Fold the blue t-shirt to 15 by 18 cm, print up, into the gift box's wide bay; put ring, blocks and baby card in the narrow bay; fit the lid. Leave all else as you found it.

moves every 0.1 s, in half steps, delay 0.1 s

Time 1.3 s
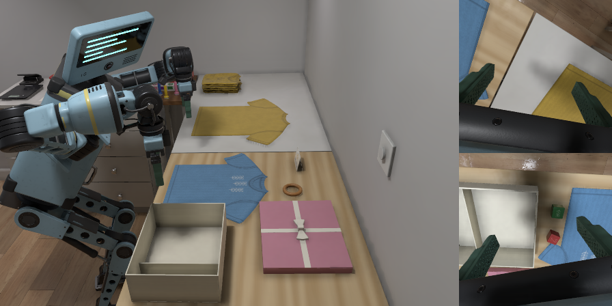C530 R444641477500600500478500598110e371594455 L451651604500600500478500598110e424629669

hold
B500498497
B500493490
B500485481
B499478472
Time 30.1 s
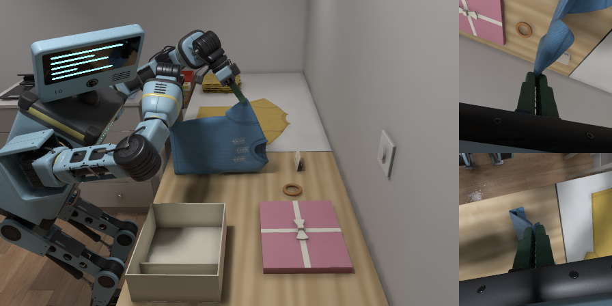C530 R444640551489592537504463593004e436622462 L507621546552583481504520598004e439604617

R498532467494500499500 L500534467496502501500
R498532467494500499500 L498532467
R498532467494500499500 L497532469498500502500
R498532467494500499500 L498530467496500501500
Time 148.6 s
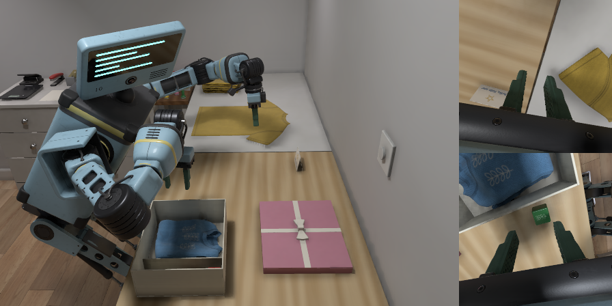C530 R453666492500600500401500513050e437630419 L520660589506599489504510599026e467625651

R494568509
R498562502
R500548500500500500500
R500528500
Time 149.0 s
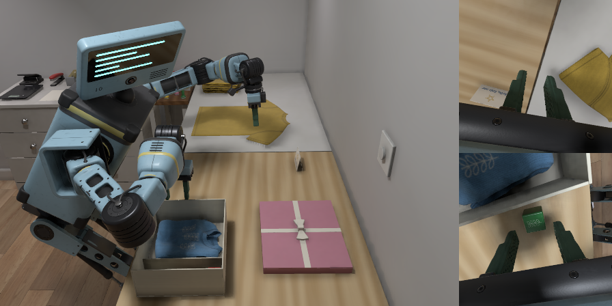C530 R452679493500600500401500511050e438636419 L520660588506599489504510599026e467625651

hold
hold
hold
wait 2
R502502500
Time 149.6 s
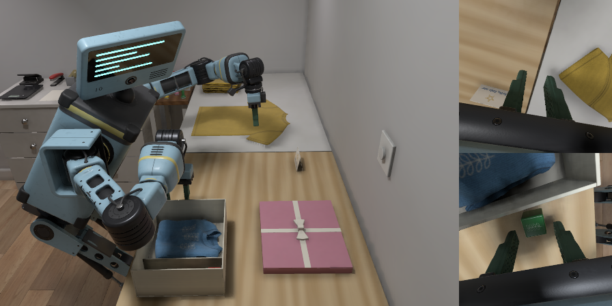C530 R452680493500600500401500511050e438637419 L520660588506599489504510599026e467625651

R502506500
R500510500e498498498
R500512498
R500512498
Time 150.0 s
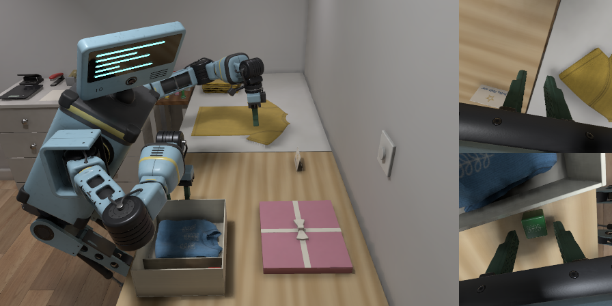C530 R452682493500600500401500511050e437637418 L520660589506599490504510599026e468626651

R500512500
R500512500
R500512500
R500512500500502500500
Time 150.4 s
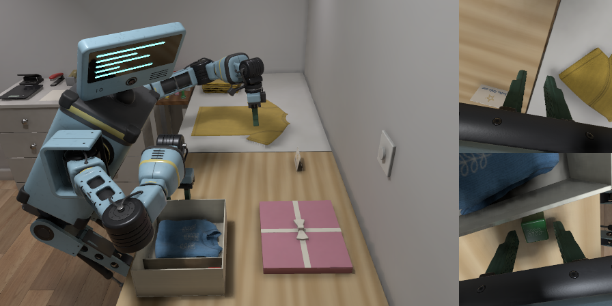C530 R452684493500600500401500511050e437639418 L520660589506599489504510599026e468626651

R500512500
R500510498
R500510498
R500510500
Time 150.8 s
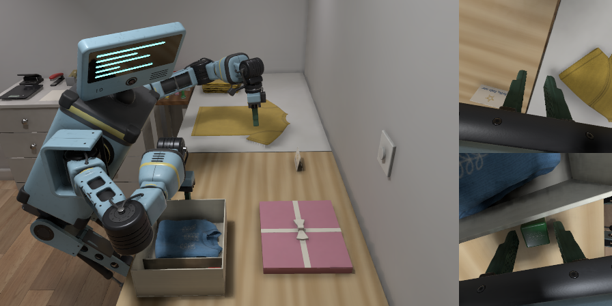C530 R453687493500600500401500512050e437640418 L520660588506599489504510599026e468626651

R502510500
hold
hold
R500500500500500500496
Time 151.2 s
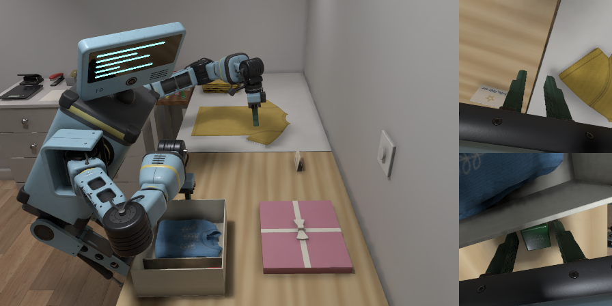C530 R453688493500600500401500512050e437641418 L520660588506599489504510599026e468626651

hold
hold
R500500500500500500496
hold
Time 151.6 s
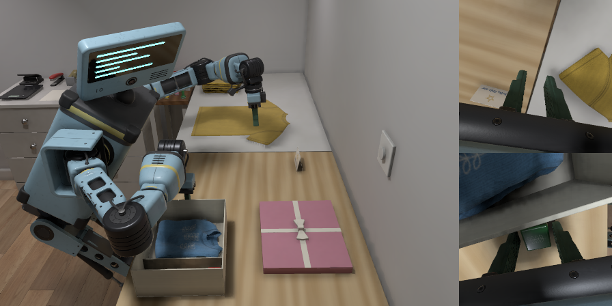C530 R453688493500600500401500512042e437641418 L520660588506599489504510599026e468626651

R500500500500500500496
hold
R500500500500500500496
hold
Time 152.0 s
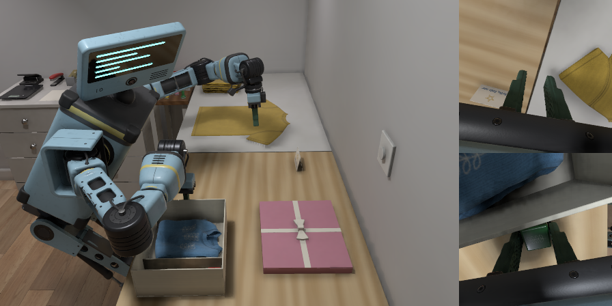C530 R453688493500600500401500512034e437641418 L520660588506599489504510599026e468626651

R500500500500500500496
hold
R500500500500500500496
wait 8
R498484500
R498464502
R500444502
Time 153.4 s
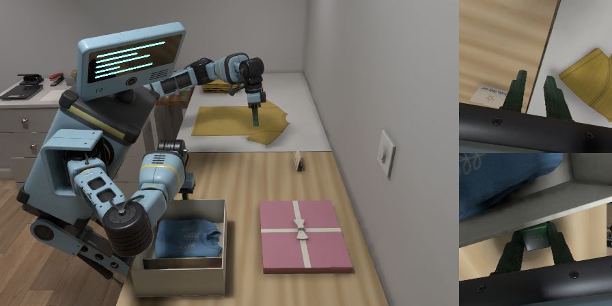C530 R453686493500600500401500512033e437639418 L520660588506599489504510599026e468626651

R500432500498502500500
R502424498498500500500
R505420497500498500500e503456507
R507430495500496500500e500462502
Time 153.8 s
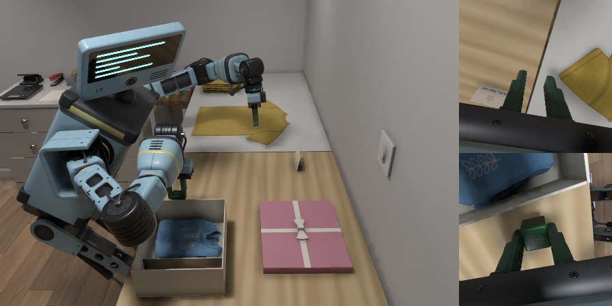C530 R453671493500600500401501512033e438631419 L520660589506599489504510599026e468626651

R508446489500496500500e494474501
R507466475500496500500
R505480458
R505488440500498500500
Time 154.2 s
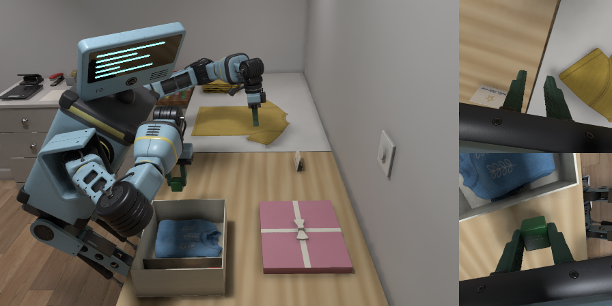C530 R454660489501600500400501509033e434628417 L520660589506599489504510599026e468626651

R505492426
R505494416498498500500
R504494411
R501496413500498500500
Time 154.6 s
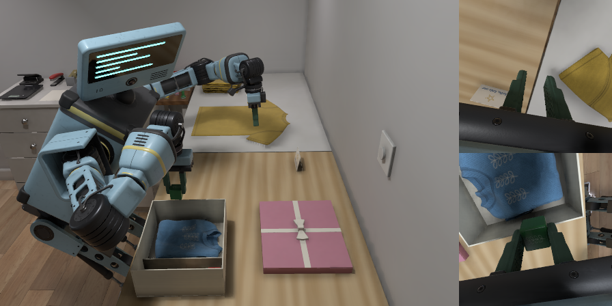C530 R455658472501600500400501507033e418632409 L520660588506599489504510599026e468626651

R501498417500498500500
R498500420498498500500
R493500426498498502500
R487500425
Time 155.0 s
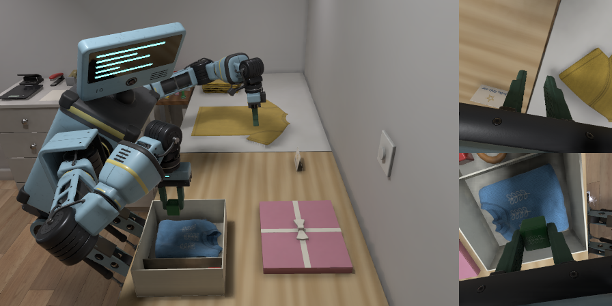C530 R455658454500600500400500506033e404634404 L520660588506599489504510599026e468626651

R483502424500498500500
R481502425
R480502427498498500500
R480502429
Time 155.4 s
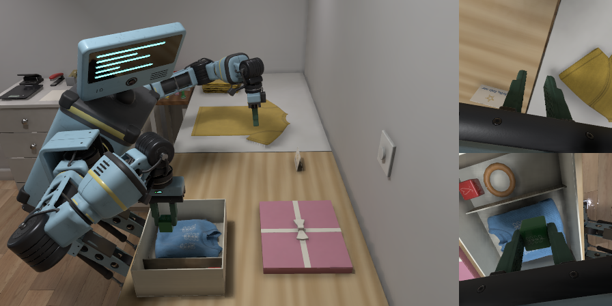C530 R452658438500600500400500505033e390635403 L520660588506599489504510599026e468626651

R482504430500498500500
R485508436500498500500
R488514443498498500500e465506502
R491520458498498500500e473510501
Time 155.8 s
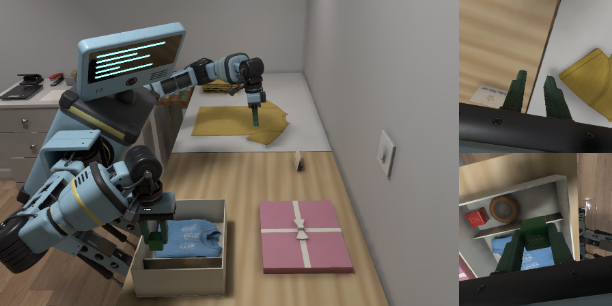C530 R448660424500600500400500503033e380636403 L520660588506599489504510599026e468626651

R495524473
R498516487
hold
hold
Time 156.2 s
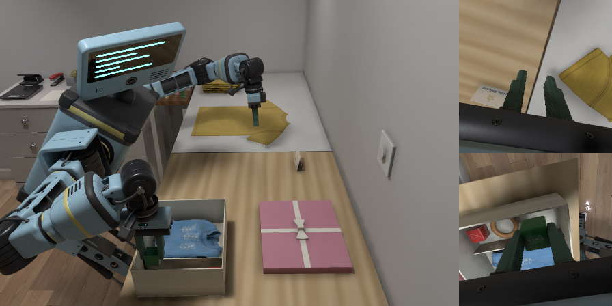C530 R447664419500600500400500502033e377637404 L520660588506599489504510599026e468626651

R501510506
R500520510502500500500
R499526508
R500528502
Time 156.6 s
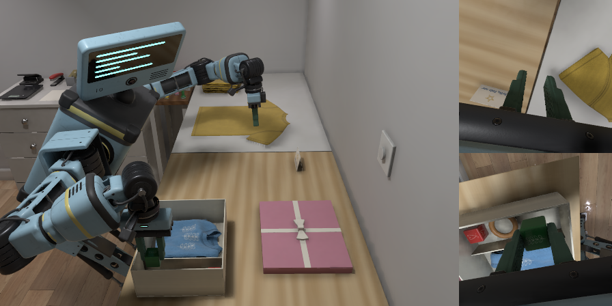C530 R447666420500600500400500502033e376637404 L520660589506599489504510599026e468626651

R500528500
R500526500
R500516500
R500506500
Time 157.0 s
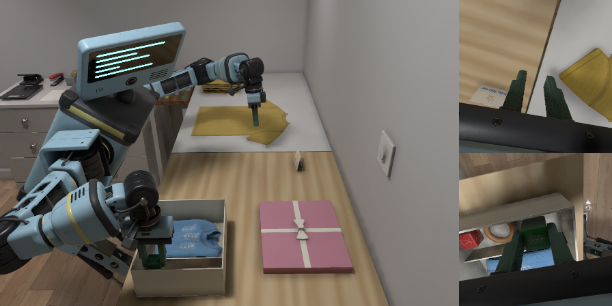C530 R447672420500600500400500502033e374637404 L520660588506599489504510599026e468626651

hold
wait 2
R500502500
R500506500
R500508500
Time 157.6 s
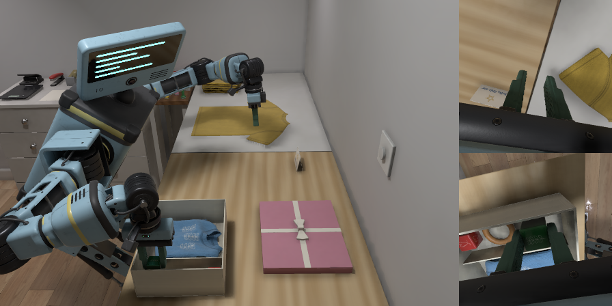C530 R447673420500600500400500502033e374637404 L520660588506599489504510599026e468626651

R500510500
R500512500
R500512500
R500512500
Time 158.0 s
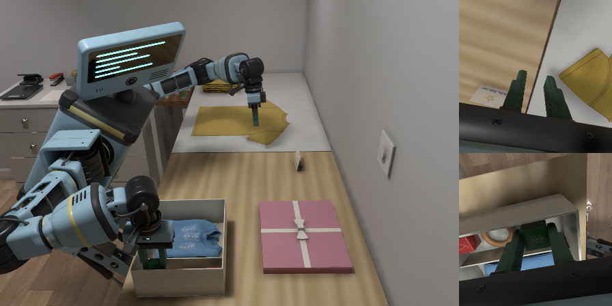C530 R447675420500600500400500502033e374637404 L520660588506599489504510599026e468626651

R500510500
R500510500
R500512500
R500512500
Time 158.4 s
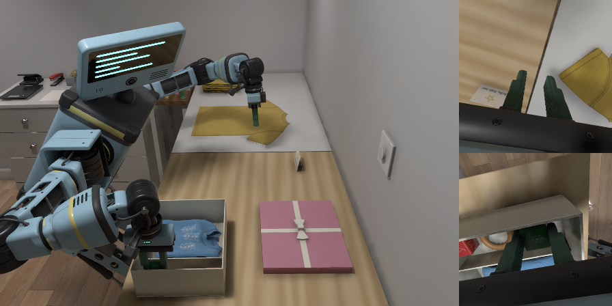C530 R447678420500600500400500502033e373637405 L520660588506599489504510599026e468626651

R500512498
R500512498
R500510500
R500510500
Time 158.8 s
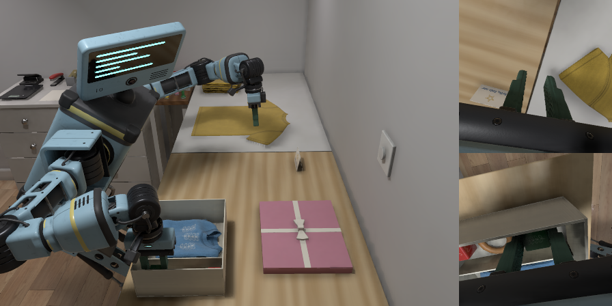C530 R447680420500600500400500502033e373637405 L520660588506599489504510599026e468626651

R500512500
R500512500500500502500
R498512500
R500512500
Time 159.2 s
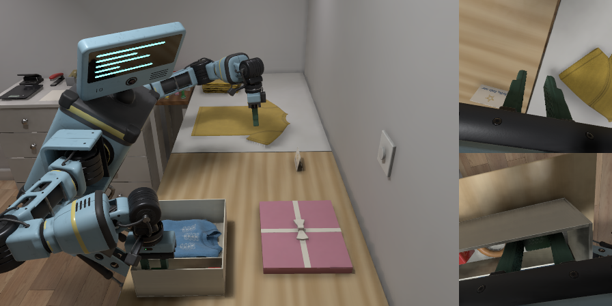C530 R447683420499600500400499502033e373637405 L520660588506599489504510599026e468626651

R500510500
R500510500
R500510500
R500512500
